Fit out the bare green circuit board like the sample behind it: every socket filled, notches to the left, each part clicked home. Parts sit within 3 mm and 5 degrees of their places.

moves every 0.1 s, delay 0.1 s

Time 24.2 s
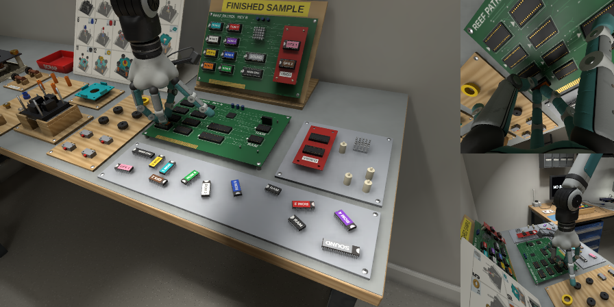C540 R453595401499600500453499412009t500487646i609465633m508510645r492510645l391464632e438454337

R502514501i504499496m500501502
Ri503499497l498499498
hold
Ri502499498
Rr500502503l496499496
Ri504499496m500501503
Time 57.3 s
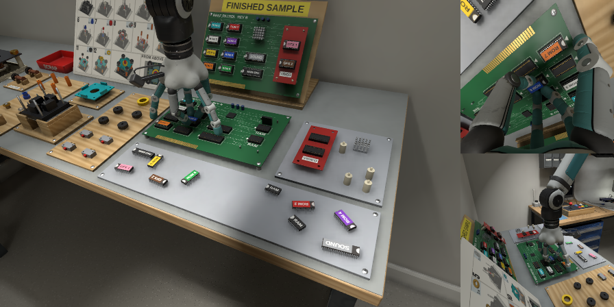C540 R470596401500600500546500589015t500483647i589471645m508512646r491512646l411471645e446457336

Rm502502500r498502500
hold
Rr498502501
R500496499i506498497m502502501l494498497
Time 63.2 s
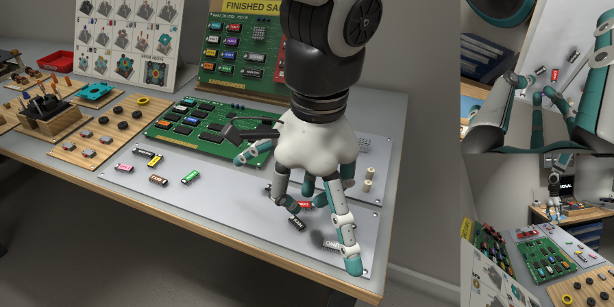C540 R521584323500600500584501555022t500481647i613463629m511516647r489516646l387463629e473436295

hold
R498507501
R497516503
R497525504
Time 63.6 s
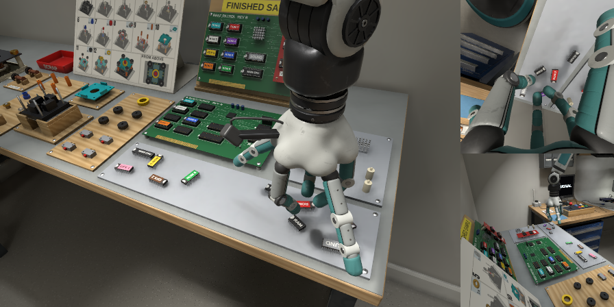C540 R520587323500600500584500554022t500481647i613463629m511516647r489516646l387463629e474438296

R497529504500499500500
R497525502
R499516500
R499507499
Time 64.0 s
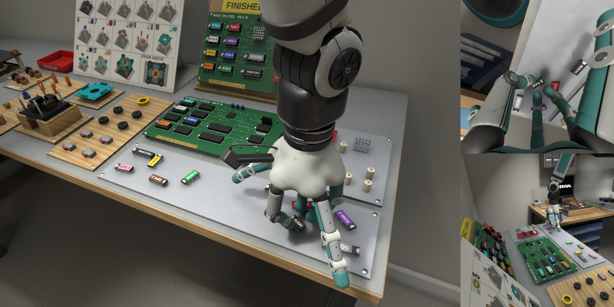C540 R519598325500600499583501555022t500481647i613463629m511516647r489516646l387463629e479445300

hold
R499500499
hold
Rm501500500
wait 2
Rt500503500m499497500r502497500
Rt500505500m498496500r502496500
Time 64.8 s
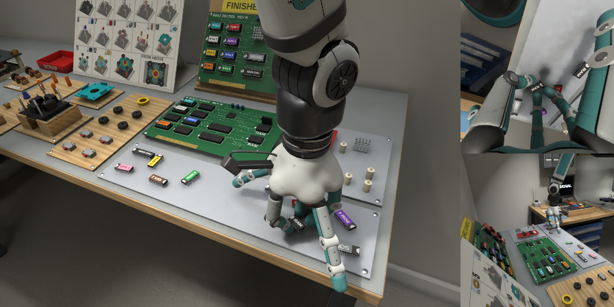C540 R519599325500600499583501555022t500481646i613463629m511515646r489516646l387463629e479446300

Rm497497500r503496500
Rt500501500m497496500r503496500
Rt500503499i500500501m499499499r501498499l501500500
Rt500506496i498501502m497496497r502497497l503501503
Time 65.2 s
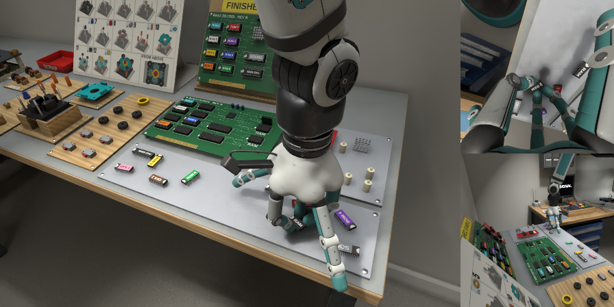C540 R519599325500600499583500555015t500484647i613463629m509512647r491512647l388464629e479446300

Rt500510495i494502505m496495496r504495496l506502505
Rt500509495i494502505m496494496r504494496l506502505
R500494499i494502505l506502505
R500484499i494502505l506502505
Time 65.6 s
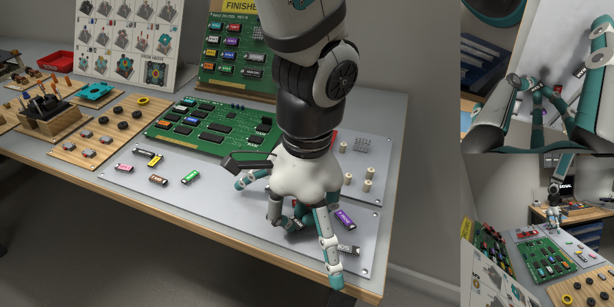C540 R519598325500600499583501555014t500486646i607465634m508512646r492513646l394466635e479445300

R498474507501498499500i494502505m497494497l506502504
R494469521501494500500i494502504r503494497l506502504
R489474537500490500500i494502504m498494497l506502504
R486487551500486500500i494502504l507502504
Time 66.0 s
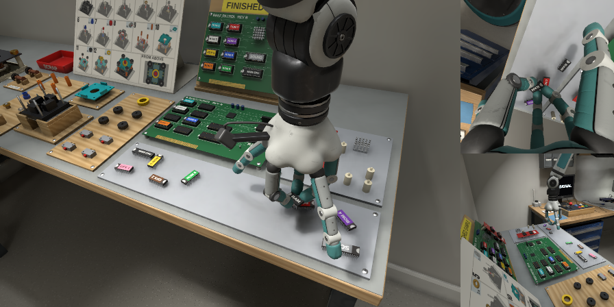C540 R517587334500600500578500562014t500486646i599467639m509512646r492512646l401468640e472439301

R484497558500484500500i493502504l507502504
R484500559500484500500i493502504r502494497l506502503
R484499558500484500500i495502503l506502503
R484499557501484500500i496502502m497493497
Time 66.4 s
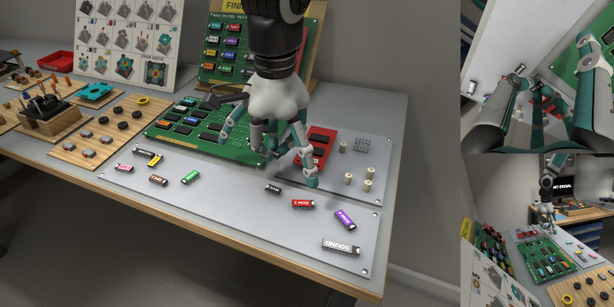C540 R511586360500600499561500579014t500485646i592470644m509512646r492512646l408470644e467444314

R485502551501485500500
R488508542501488501500
R493513528501492501500
R497516512
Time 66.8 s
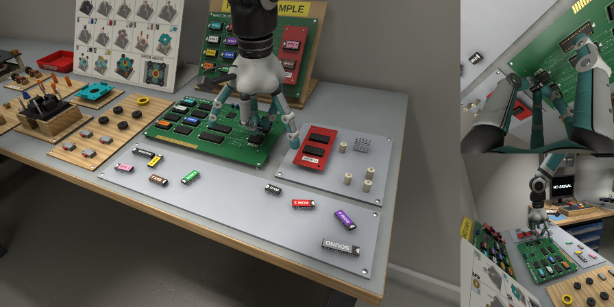C540 R507590379500600499546501589013t500485646i590471645m509512646r491512646l411471645e464453323

R499512502
R500505499
hold
hold
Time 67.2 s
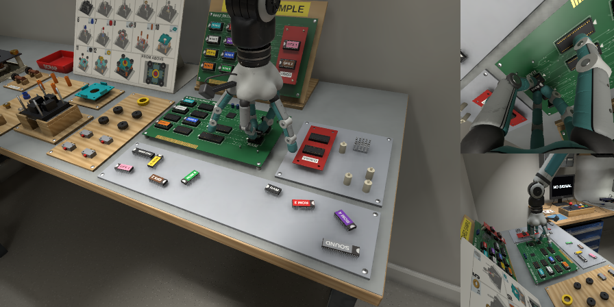C540 R506593380500600500545500589013t500485646i589471645m509512646r491512646l411471645e465455325

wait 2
R499501498500502500500m498493496r502493497
R499502497500503500500
R499503498500503500500
R500503499
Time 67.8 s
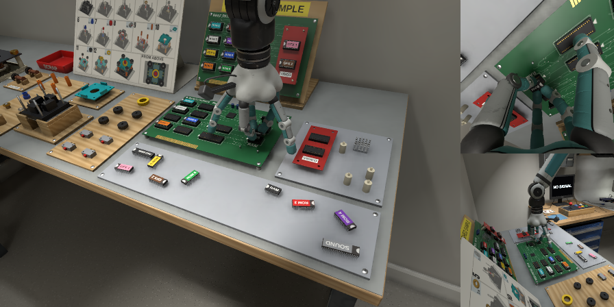C540 R506594380500600500548500588013t500485646i589471645m509512646r491512646l411471645e465456325

R500503499
hold
R500500498
hold
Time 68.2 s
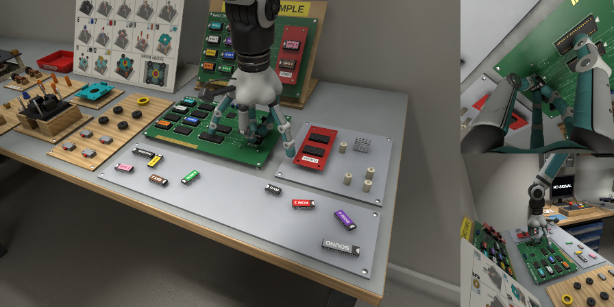C540 R506595380500600500549500587013t500485646i589471645m509511646r491512646l411471645e465457325

hold
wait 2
Rt500504498m499497498r501497498
Rt500499500m500499500r500499500
Rm500501500r500501500
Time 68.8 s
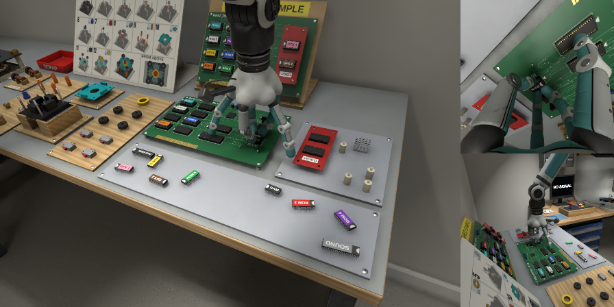C540 R506595380500600500549500587014t500484647i589471645m509512646r492512646l411471645e465457325

R500500499m501501500r499501500
Rt500499500m501501500r499501500
Rm501501500r498501500
Rt500498499m502502500r498502500
hold
Rt500499500m502503501r497502501
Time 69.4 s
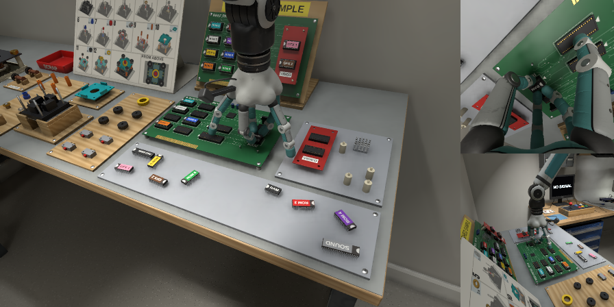C540 R506596380500600500549500587018t500482646i589471645m510513645r491513645l411471645e466457325

R500496499r497502501
R500494499m500501500
R500492498i507498497r499501501l493498497
R500493498i513496492l485495491
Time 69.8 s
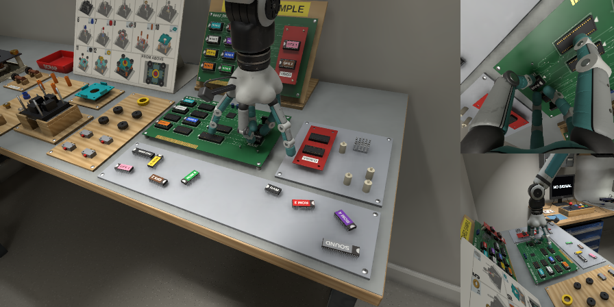C540 R506595380500600500549500587022t500481646i589471645m511515646r488515646l411471645e465456325

R500495499i516495490r501500500l485495491
Ri515495489m500500501r501500500l487496491
Ri511496491l490497492
Rl493498494
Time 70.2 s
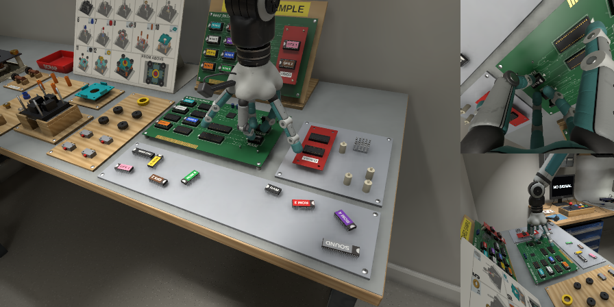C540 R506593380500600500549500587022t500481646i607465634m511515646r489516647l394466635e465455324

Ri504499497l495498495
Ri502499498
hold
hold
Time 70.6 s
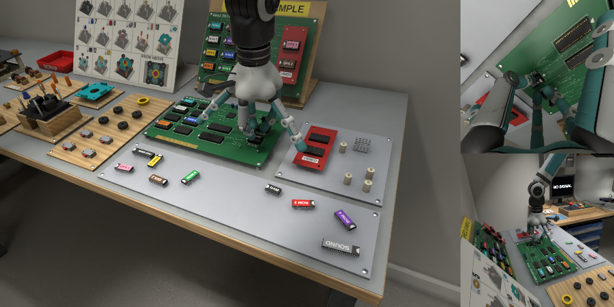C540 R506593380500600500549500587022t500481646i612464630m511515647r489515647l388463629e465455324

R499499496t500503500m497497500r502497500
R497499493t500505500m497496500r503496500
R497499492t500501499m499498499r501499499
R498499493t500502499i497501503m498497498r501498499l502501502
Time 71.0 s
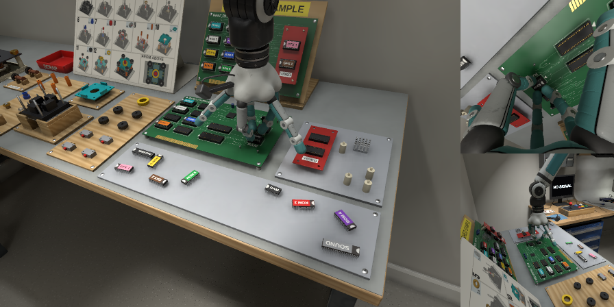C540 R505593378500600500549500587015t500485646i612463629m509512647r491513646l388463629e465454324

R499500495t500501500i501500500m499499500l499500500
R499501497t500502500i498501502m499498500r501498500l502501502
R499503498i497501502r501499500l504501503
R500505498i498501502m499499499l505502504
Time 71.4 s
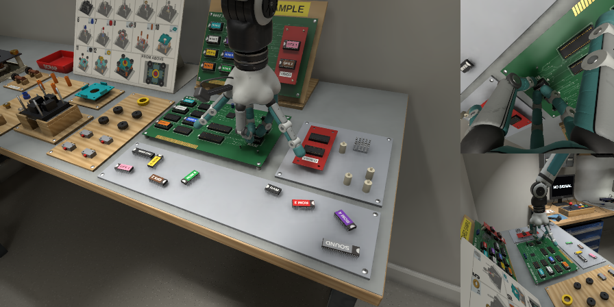C540 R505594377500600500549500587011t500486646i609465633m508510646r491511646l390464631e465454324

R500506498t500500501i504499496m500501501r500500501l498499498
R499509496t500501500i505498495m499500500r501500500l497499498
R498512495i503499497l499500500
R497515494t500500501i504499496m500504502r500502502l498500499
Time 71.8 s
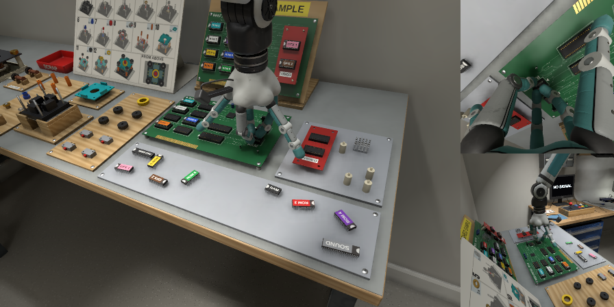C540 R505595378501600501549498587008t500487646i608465633m508508645r492509645l388464630e465454324

R496515493t500499501i504499496l499500499
Rm500506503r501503502
Rr501504503l498499498
Rm499507503r501504503
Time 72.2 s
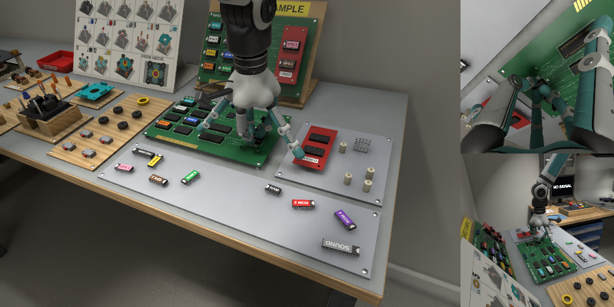C540 R505595378501600502549498587009t500486647i608465633m508508644r492508644l389464631e465454324

R496514493m499507504
Rr501505504l499500499
Rm498508504
Rm498509504r500506504
R496513493t500498499m500512505r498509505
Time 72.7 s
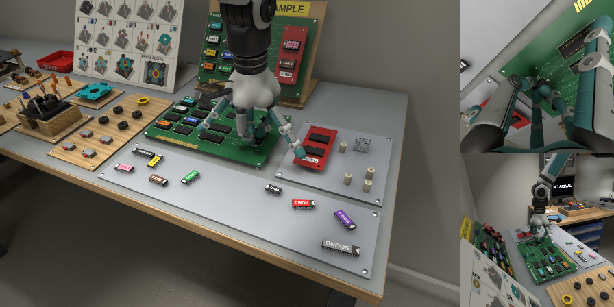C540 R505595377501600502549498587009t500486647i608465633m509508645r492509645l387464629e465454324

R496505493t500496499m502515505r497512505
R497495494t500497500m502515505r496512505
R502479494m503513504r496510504
R510464491m503505502r497504502
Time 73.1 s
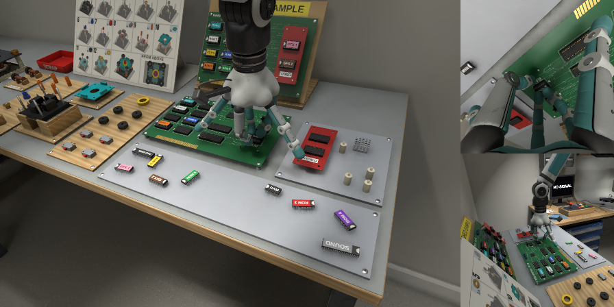C540 R505591376500600500549500587027t500482647i608465633m510522649r489520649l387464629e464451322

R525468481500499500500m501495498r500496498
R539483472m500492497r501494497
R546495468500499500500
R547499468
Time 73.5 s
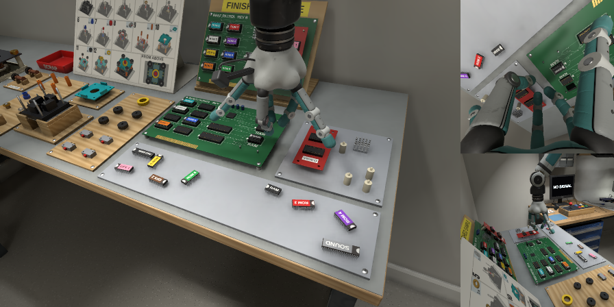C540 R519582365500600500548500588022t500482647i608465633m511516647r489516647l387464629e469447314

R546499469500499500500
R546499468m500499500
R546500468499499499500
R544500469
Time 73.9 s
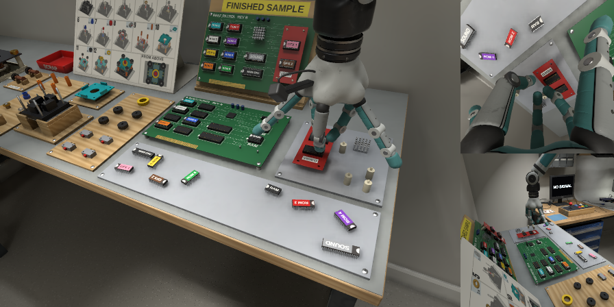C540 R539582351500600500546500589021t500482647i608465633m511515647r490515647l387464629e479450307

R538500474500499499500
R531501478
R522503484
R515503490
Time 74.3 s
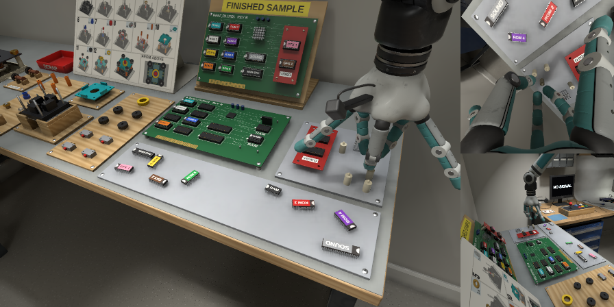C540 R553583341500600500545500589020t500482647i608465633m511515647r490515647l387464629e485455302

R507501495500500500500
hold
R499499499
hold
hold
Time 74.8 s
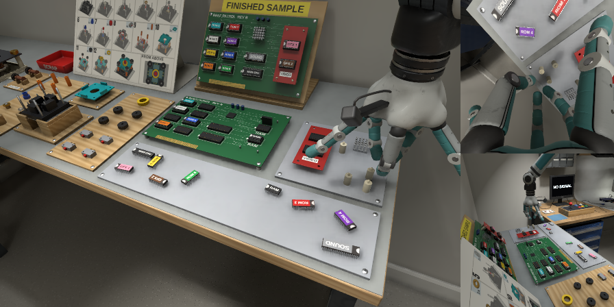C540 R555584340500600500545500589020t500482647i608465633m511515647r490515647l387464629e486456301

R496507501
R493515502
R492524502
R493528502
